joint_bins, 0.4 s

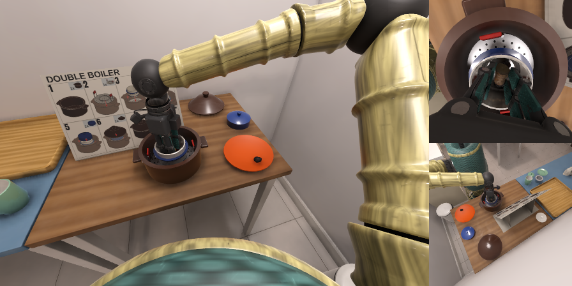R joints 122 15 78 116 -63 -75 17, 509 143 81, 0 0 -100, 98 -22 0, 28. Torso joints 411. Head -1 44. Camera 133 -1 464, 72 -1 -69, -1 -100 0

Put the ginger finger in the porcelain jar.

127 128 127 128 127 129 128 97 128 128 128
